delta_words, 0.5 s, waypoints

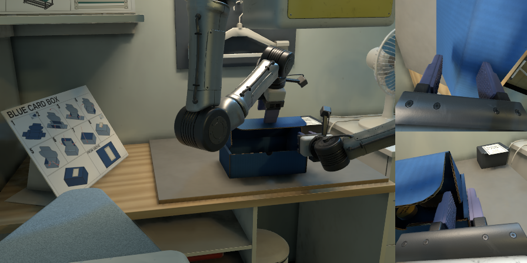R 327 350 1084, -12 7 99, 99 -3 12, 22. L 207 267 1094, -6 93 37, 13 38 -92, 56. Base. Camera 479, 0 28 96, 100 2 0

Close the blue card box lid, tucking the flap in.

R right 47 up 11 near 20 tipnear 19 ccw 2 tipright 27 L right 1 down 7 tipnear 1 open 1 B500500500
